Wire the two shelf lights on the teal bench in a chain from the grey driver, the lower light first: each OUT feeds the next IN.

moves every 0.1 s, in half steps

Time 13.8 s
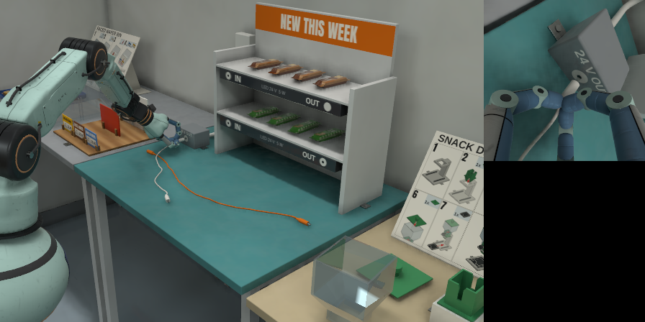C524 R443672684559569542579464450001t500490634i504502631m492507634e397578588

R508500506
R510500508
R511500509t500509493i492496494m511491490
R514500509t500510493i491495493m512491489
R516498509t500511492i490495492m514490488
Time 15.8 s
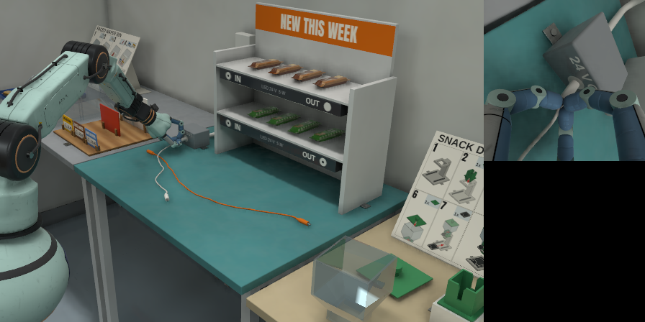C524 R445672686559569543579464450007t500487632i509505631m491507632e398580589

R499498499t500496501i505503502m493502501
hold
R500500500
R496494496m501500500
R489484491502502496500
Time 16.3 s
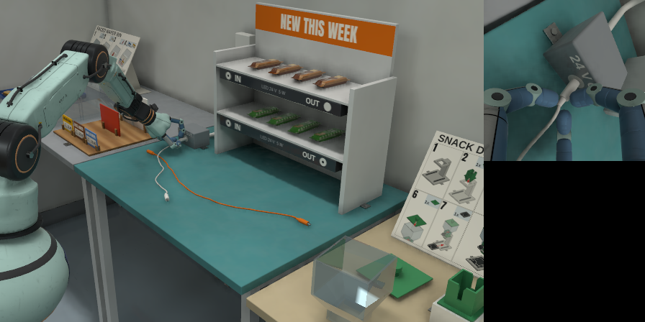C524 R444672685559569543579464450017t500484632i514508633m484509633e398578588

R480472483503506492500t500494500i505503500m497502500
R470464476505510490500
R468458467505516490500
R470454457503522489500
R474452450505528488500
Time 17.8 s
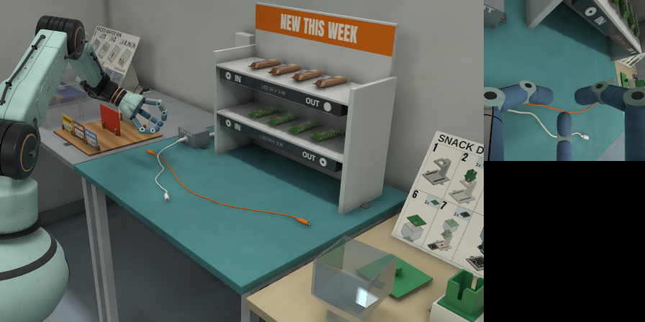C524 R436644649583554487510461409028t500478632i519511633m481511633e386563585

R507494454503540503500
R510500454504540504500
R510502451503538506500
R507504451500538506500
R508508449501538507500
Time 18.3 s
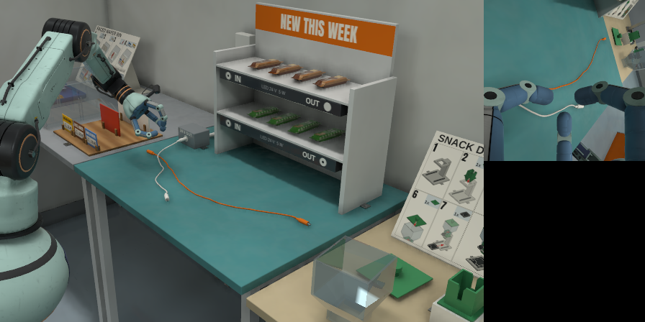C524 R437644635571557459479463410028t500478632i519511633m481511633e390565585

R510514448503538506500
R510518445503538506500
R510522445502538509500
R510526445502538509500
R511532444505538509500
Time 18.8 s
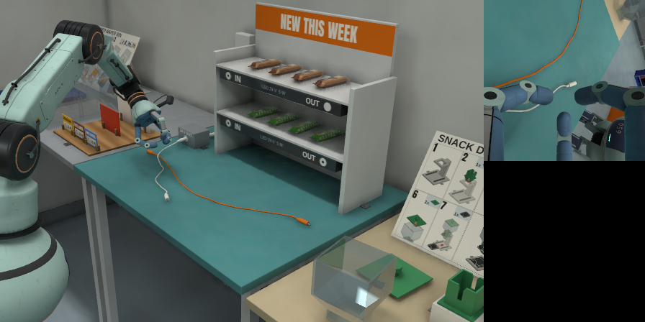C524 R439650619549563439450463422028t500478632i519511633m481511633e398566583

R511536444507536507500
R511538444508536509500
R513540445510532508500
R512540454514528506500
R511538461515522505500
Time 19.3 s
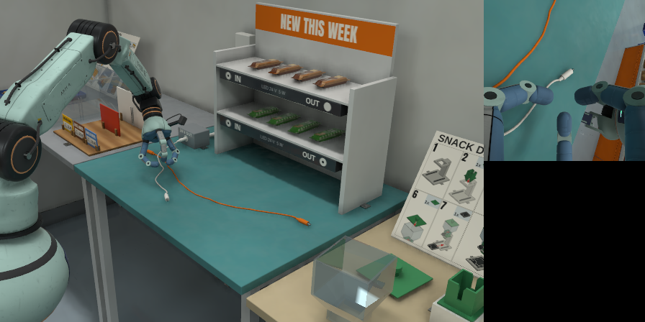C524 R442661604524571434431465437028t500478632i519511633m481511633e408564579

R509532468514518504500
R506526476511514503500
R504518483508508503500
hold
hold
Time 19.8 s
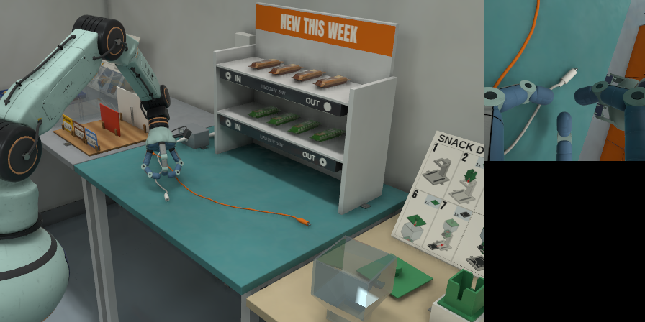C524 R443667599515577438425468442028t500478632i519511633m481511633e412561576

hold
R502510493
R504520483
R506524476
R507524478
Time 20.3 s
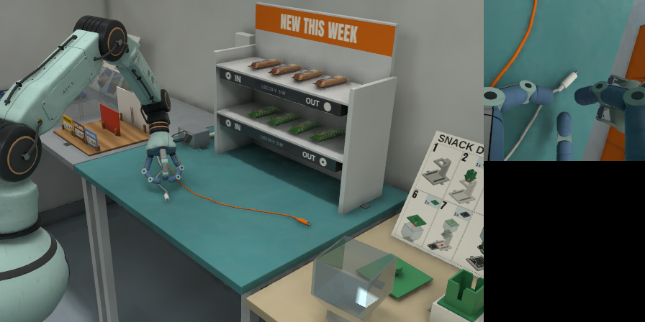C524 R444670596515577438425468442028t500478632i519511633m481511633e413562576

R505524479
R502522482501498499500
R504518483
R504516486
R503512489
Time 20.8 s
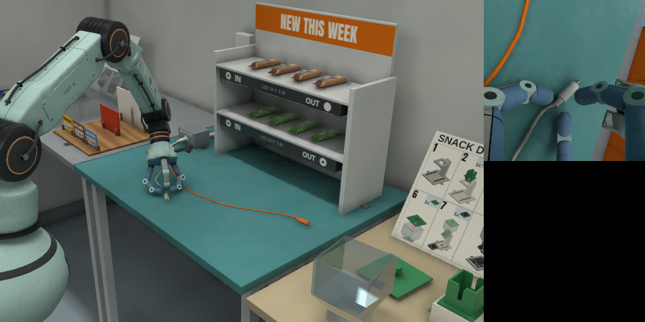C524 R445676591516578439426469441028t500478632i519511633m481511633e415562575

R502510493t500506500i496498500m504498500
R500508497
Ri496498500m504497500
R500506497t500504500i496497500m504497500
R500508497499500501500i496497500m504497500
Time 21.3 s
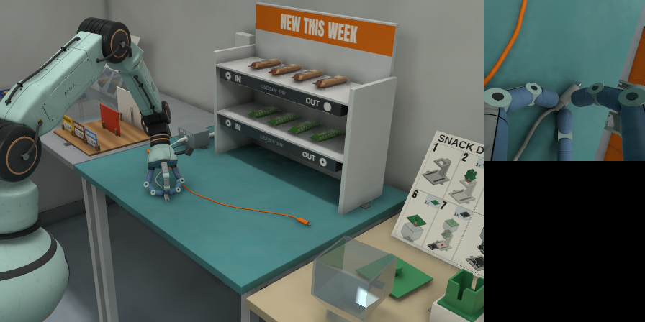C524 R445677590516578439426469441017t500484632i514508633m486509632e415563575

Rt500503500i496497500m504497500
Rt500503501i495498500m504497500
Rt500504501i495498500m504497500
R499504499t500504501i495498500m504497500
R499500499t500501499i497498498m502498498
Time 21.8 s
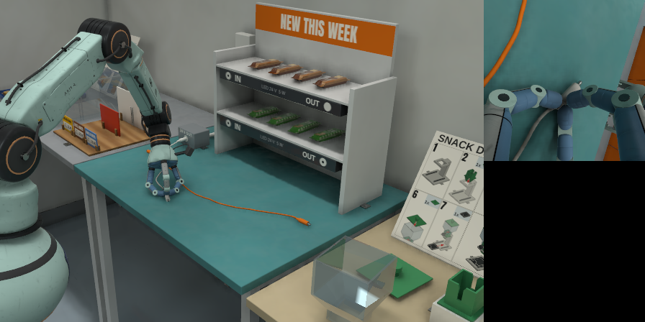C524 R445677590516578439426469441006t500489633i510506633m491506633e415563575

R500494500t500502497i495497496m504497496
R500488500
R500480500t500505497i495497498m507496495
R500474500i495497497m507495495
R500472500i497498499m506495496
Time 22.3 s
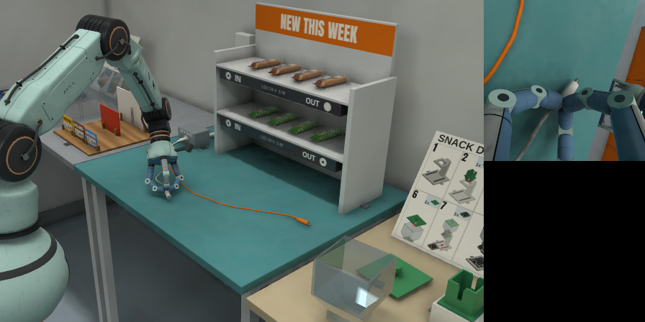C524 R445673590516578439426469441002t500489632i505503630m492507633e415560574

R500474500t500505497i496498498m507494495
R500476500t500506496i495498497m508494494
R500484500
hold
hold
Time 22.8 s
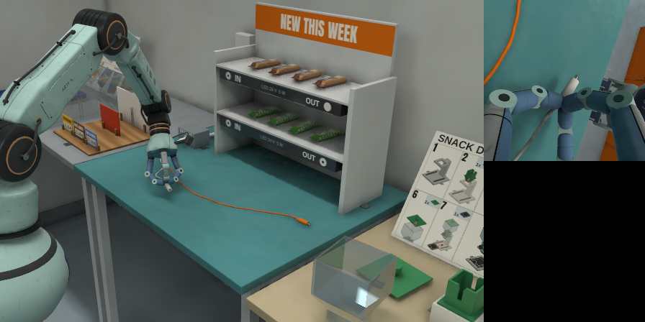C524 R445668590516578439426468441001t500489632i505502630m492506633e414557572

hold
R501498504497494500500
R502494509493488498500
R504490513492484497500
R505488517490480495500
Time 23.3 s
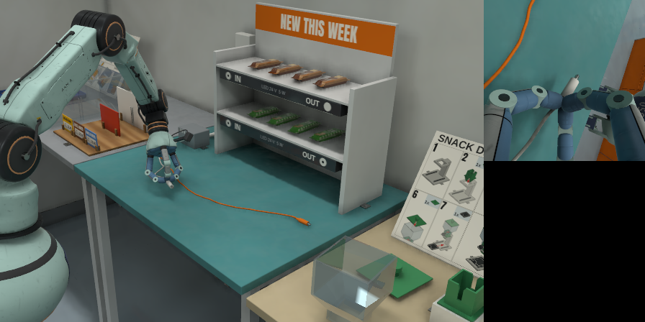C524 R446667592523574437431467436001t500489632i505502630m492506633e412558574

R506486522489476494500
R507484523489472494500
R510482526489468494500
R510482529489464491500
R510482532491464490500
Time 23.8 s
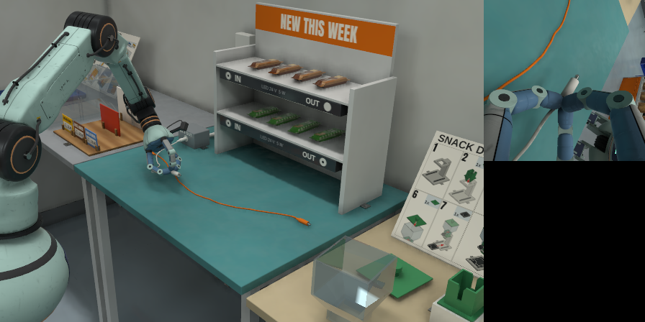C524 R449662599546566440450463422001t500489632i505502630m492506633e407559577

R512482532492464491500
R512482532493464493500
R514482533495462491500
R514484533495462491500
R514484533496464493500
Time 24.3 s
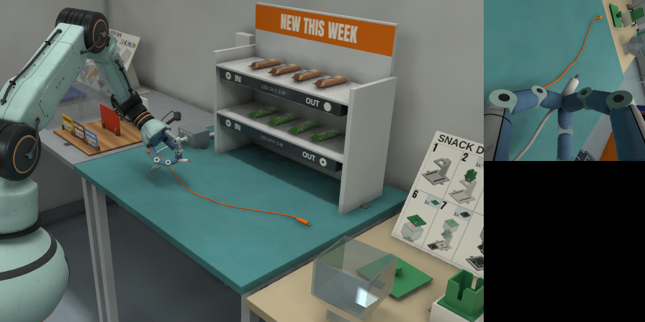C524 R454657609569558456476461411001t500489632i505502630m492506633e402557578

R514484533496464496500
R515484535496462496500
R517486533497462497500
R518486532499462499500
R519486534497460500500
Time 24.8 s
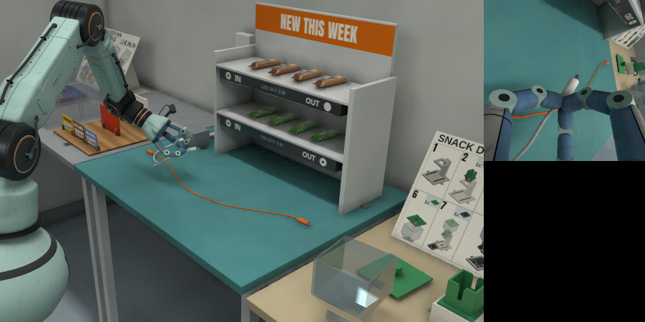C524 R459653619582555482508459409001t500489632i505502630m492506633e400553575

R519484536497462500500
R522486539499462501500
R523486541498462504500
R526486541498462507500t500506496
R527484543498462507500
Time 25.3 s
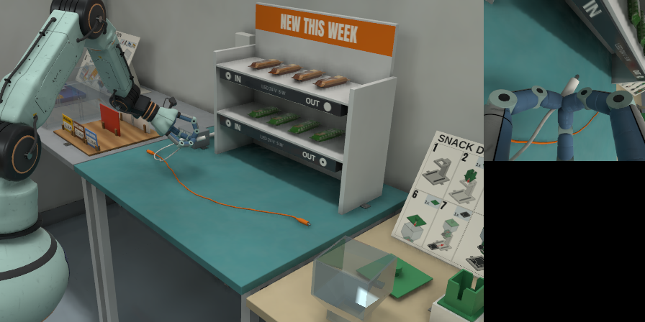C524 R465649631581558510540458419001t500489632i505502630m492506633e403547570

R529486544497464508500t500507496i494497496m509493493
R530488543497466508500t500508495i493496495m510492492
R530488540498468510500i492496494m511492491
R531490537497472511500t500509494
R529492533497478511500
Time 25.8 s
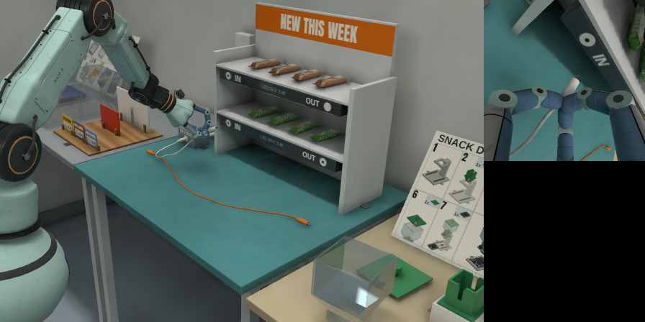C524 R473646642570565530565460436001t500490633i505502630m492506633e408544565

R525496528498482510500t500508495i493497495m510493492
R523498522501486510500t500506496i495498497m508493494
R518498517500490508500m508493493
R510498508
R503500503501498501500
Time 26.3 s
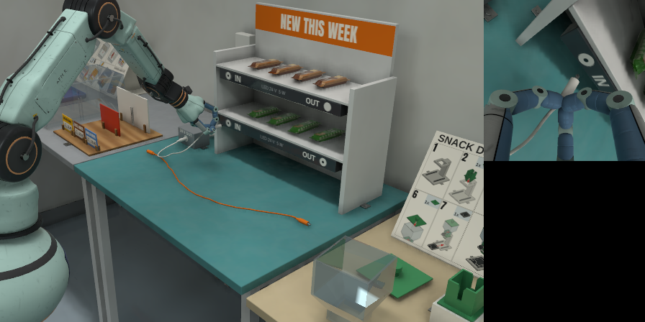C524 R477646647562570535573464443001t500490633i505502630m492506633e412546564

hold
hold
R505498506t500507496i494497496m509493493
R511498512499502501500t500507495m510493492
R512500513
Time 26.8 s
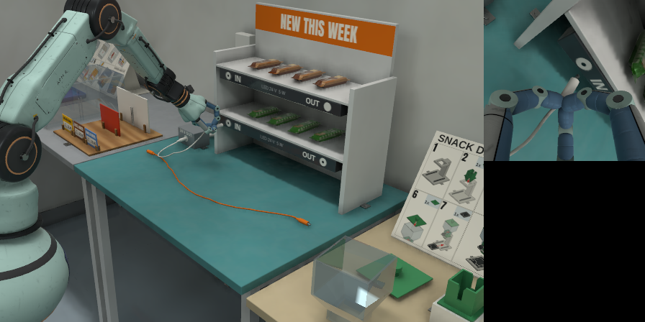C524 R479646649562570535573464442001t500490633i505502631m492506633e413546565

R512500513499502501500i493497495
R512500511
R511500509
R510500508
R510498508
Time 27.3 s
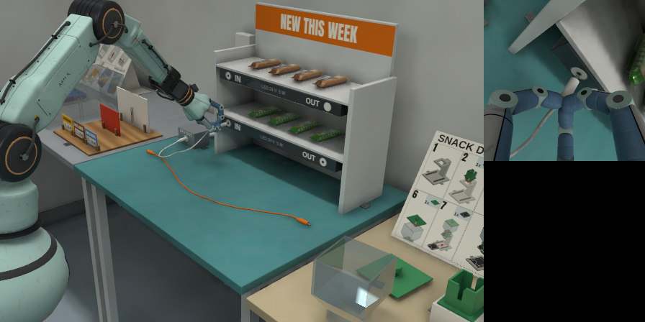C524 R481646651562571534573464442001t500490633i505502631m492506633e414549567

R510500508
R510500508
R511498509t500508495i492496495m511492491
R512500511t500509494i491495494m512491490
R514502512t500510493i490495492m514490488
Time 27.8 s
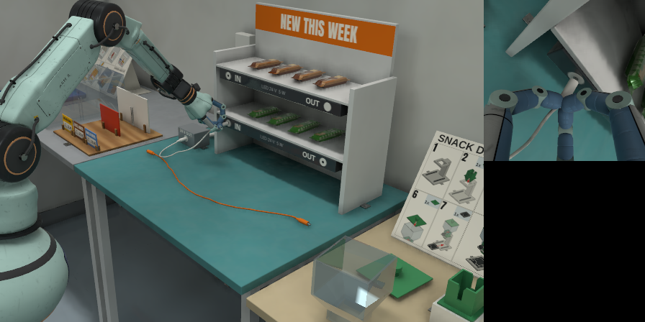C524 R483645653562571534573464442001t500490633i504502630m492506634e415551567

R516502512
R518500514i491495493
R516500512
R510504505
R501502499
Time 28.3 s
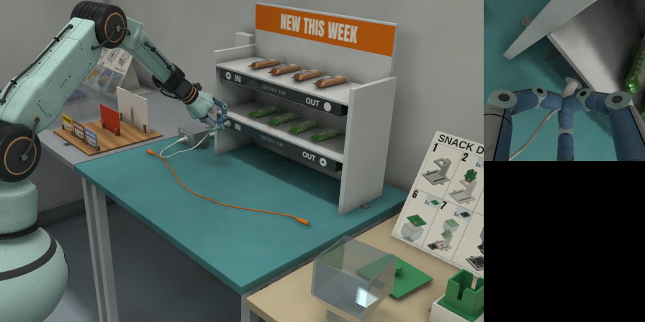C524 R484645654562571534573464442001t500490632i503502630m492507634e415552568

R497502494
R495502491
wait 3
Rt500509494i492496493m512490488
Rt500503497i499500497m505494493
Rt500497499i507504501m496499497
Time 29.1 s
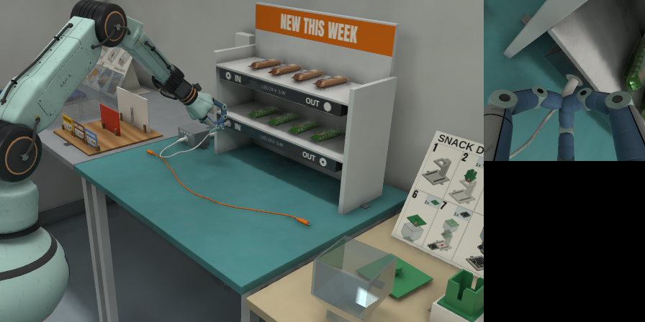C524 R484645653562571534573464442001t500490632i504502630m493507634e415551567

Rt500494500i509506502m493501498
Rt500494501m492502500
Ri505503502m495502501
Rm498501501
hold
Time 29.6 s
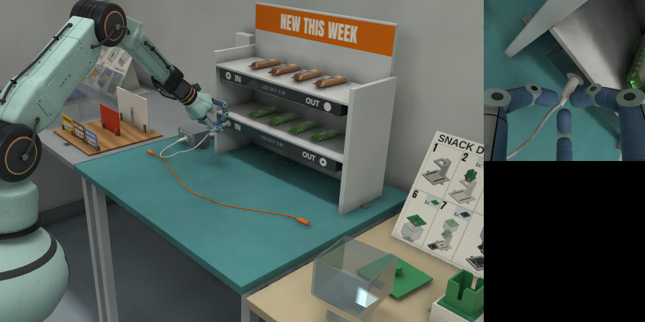C524 R483645653562571534573464442016t500483633i513508633m486508633e415551567

R495494497
R488486492502502496500t500501500m501500500
R481476485503506492500t500495500i506503500m496503500
R476468476503508489500
R474464465505510488500
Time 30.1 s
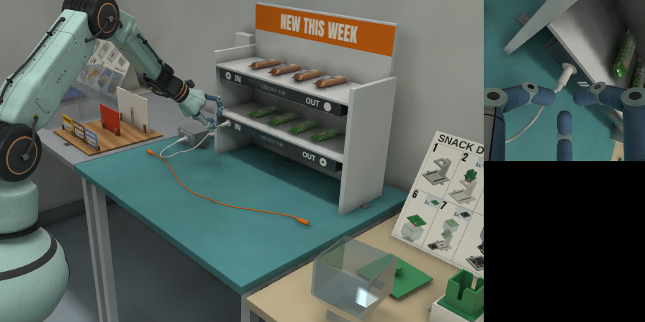C524 R479639649568566533568461438025t500479633i518510633m483510633e411546565

R474462453505512488500
R486470440503518489500m499500500
R500482428503524492500
R514492417503530492500
R527500411500534492500
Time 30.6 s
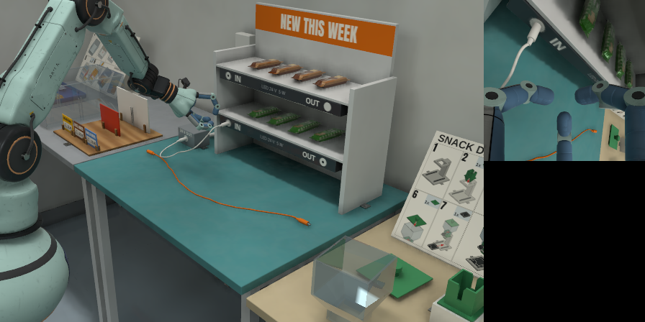C524 R479633629579557520550458424027t500478633i519511633m481511633e407537559

R537508410499536493500
R544514412499536496500
R550518415500538497500
R554520419500538497500
R558522424500536500500
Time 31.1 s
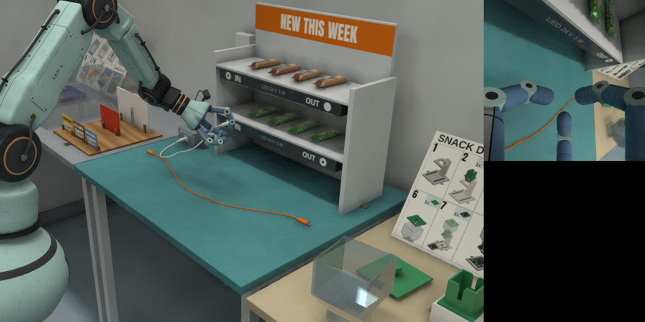C524 R492637605583555493520457412027t500478633i519511633m481511633e412539557

R561524424500536503500
R562526428500536503500
R566530430503536503500
R570534432504536504500
R572536433504534507500
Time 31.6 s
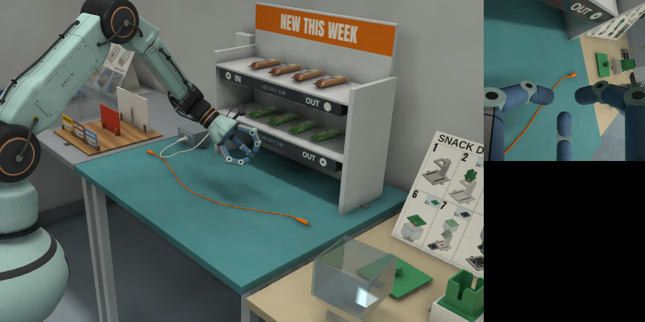C524 R510646585574559467491459409027t500478633i519511633m481511633e424547557

R569538436505532509500
R567542437507530510500
R565546441508528512500
R561548448511524512500
R551546455512520513500
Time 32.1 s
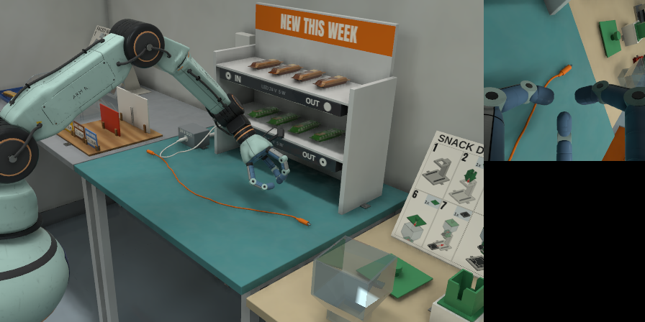C524 R527658569556569454471464411027t500478633i519511633m481511633e439560554

R540542464512514513500
R531536472511510512500
R524530479509508510500
R515520487507504507500
R506510495
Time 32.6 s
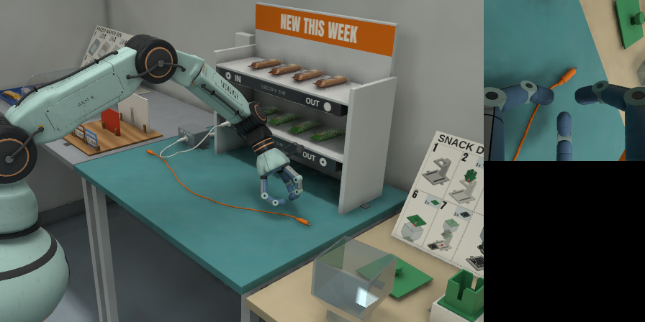C524 R533667563545578456468468411027t500478633i519511633m481511633e447568550

hold
hold
R506510495
R513520488
R518526484
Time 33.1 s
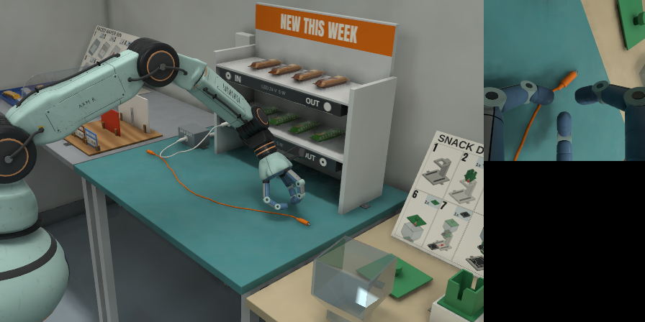C524 R535670561545578456468468411027t500478633i519511633m481511633e448570550

R516526485
R515526487
R513524488
R512518489
R510516491
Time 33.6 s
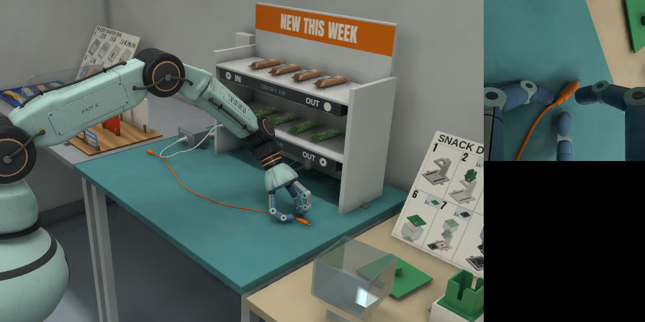C524 R539676558545578456468468411027t500478633i519511633m481511633e451575549

R509512492
R506510495t500505500i495498500m505497500
R503508497
R500508497t500505500i495498500
R499508499t500504500i495497500m505497500
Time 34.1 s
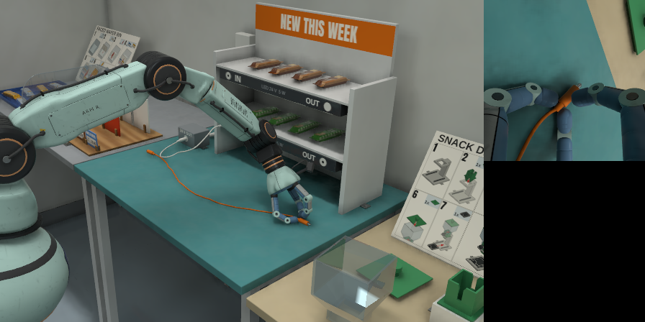C524 R540677557545578456468469411017t500484632i515509633m486508633e452577548

R499510499t500503500i496497500m505497500
Rt500504501i495497500
Rt500504501i495497500m504497500
Rt500504501i495497500m504497500
Rt500500499i499499499m501499499
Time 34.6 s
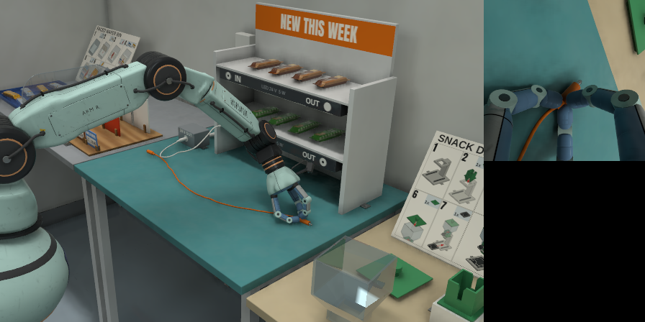C524 R540677557545578456468469411006t500489634i510505633m491506634e452577548

R500502497t500503497i495497496m505497495
R500496500
R500488500m505496495
R500482500t500504497m506496495
R500476500t500505497i496498498m506495495
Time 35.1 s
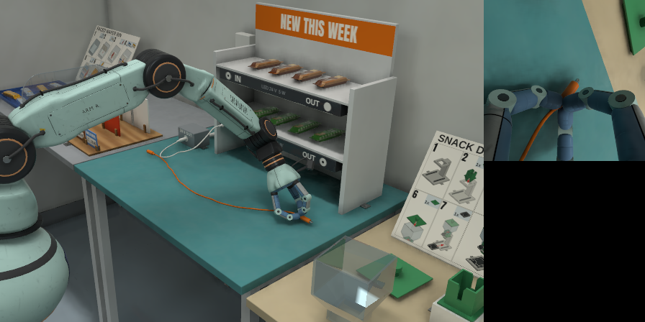C524 R540675557545578456468468411002t500489632i506503630m492506632e452576548

R500472500t500505497i496498498m507495495
R500472500t500505497
R500476500
R500484500t500506497i496498498m508494494
hold
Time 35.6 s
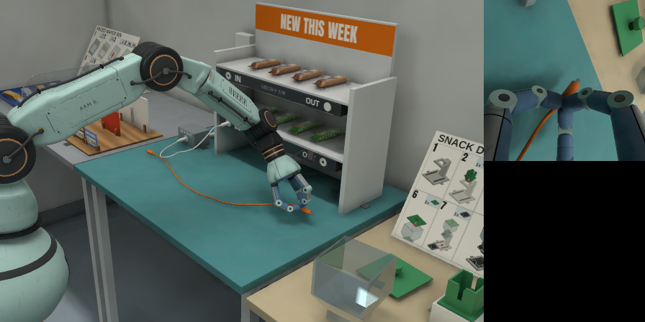C524 R540669557545578456468468411001t500490632i505503630m492506633e450572547

hold
R500500500
hold
hold
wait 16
R501480489500496500500
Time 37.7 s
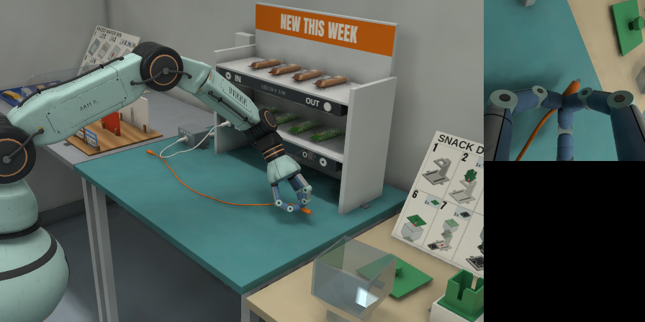C524 R540669556545578456468468411001t500490633i505503630m492506633e450572547

R500460476499492501500
R499448469499490501500
R499444466499490501500
R498434459499486501500
R498426453500482503500
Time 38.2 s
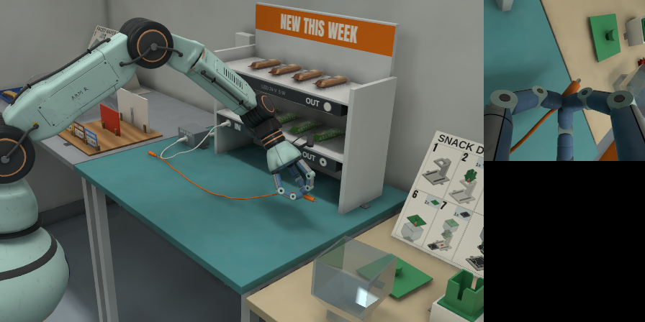C524 R540653547550578461479467408001t500490633i505503630m492506633e446557541

R494418446501480501500
R493414442503478500500t500506496i495498497
R492410440506476497500
R488414438506476495500
R485416435503474492500m509494493
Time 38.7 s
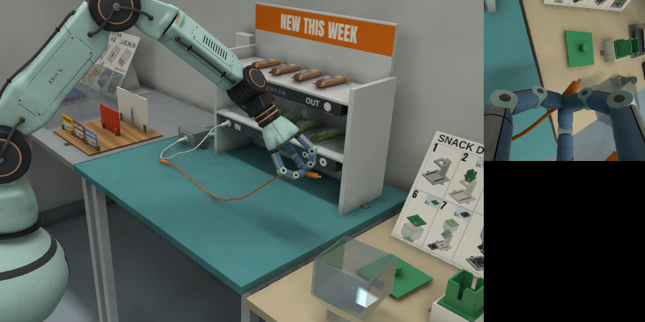C524 R538629531559577476499471404001t500490633i505503630m492506633e434535526

R482418435502474490500
R478420434503476489500
R474426432504476486500
R468438437499478484500
R462452443498482486500
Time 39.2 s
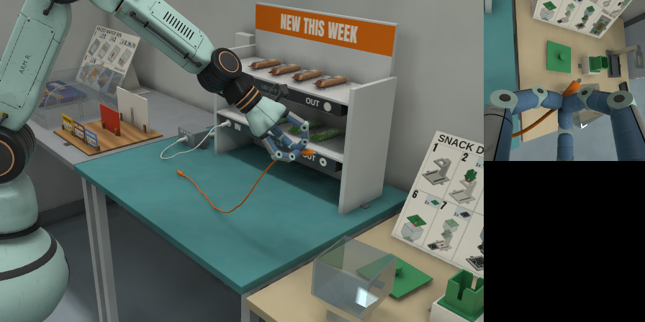C524 R531610514572569492517471406001t500490633i505503630m492506633e415520514

R460472453496484490500
R458490462497484494500
R456514478499484496500
R459532494499482499500
R464548511497480500500
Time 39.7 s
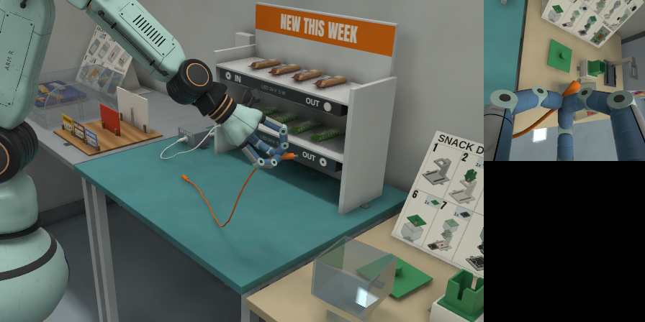C524 R520611508576565503531468410001t500490633i505503630m492506633e405515510

R473558530499476501500
R486566550500470500500
R498570566501466499500
R510566577501466499500i495497497m509493493
R520560585501468499500t500507495i494497496m510493492
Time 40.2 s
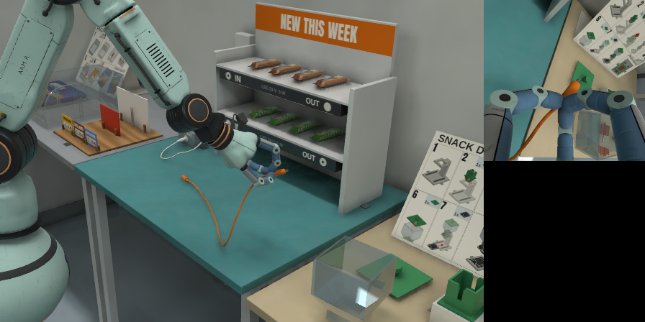C524 R518629525572565525555468423001t500490633i505502630m492506633e417520511

R528552588503470497500t500508494i493496495m511492491
R535546590503470497500t500509494i492496494m512492490
R542542589501472499500
R546536587500476500500
R551532586499478501500
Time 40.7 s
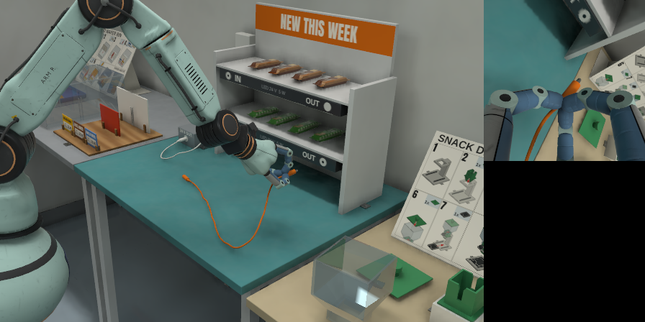C524 R529640549564564542572468439001t500490633i505503630m492506633e433532517

R551526583496480501500
R550520573493484504500
R548514565491488505500
R541508549493492504500
R536504540491496502500t500507495i493497496m510492492
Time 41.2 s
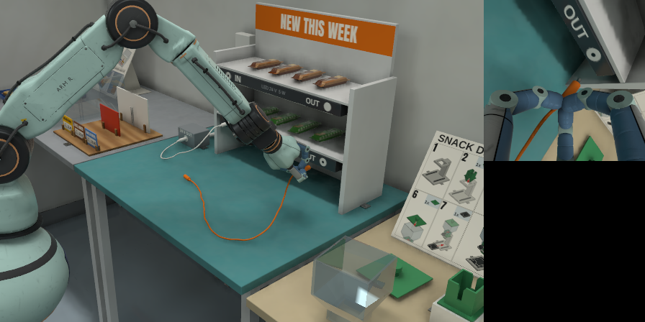C524 R541645567556569545580467450001t500490633i505503630m492506633e443543524

R527502527492498500500i494497497m509493493
R519500518493500498500t500506496i495497497
R511498509
hold
hold
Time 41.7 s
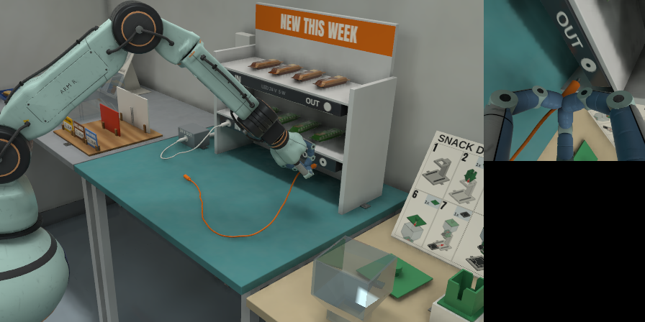C524 R544645570557571542580465452001t500490633i505502630m492506634e445546526

R505500506t500507495i494497496m510493492
R511498515
R512498516t500508495
R512498513500498500500
R512498511
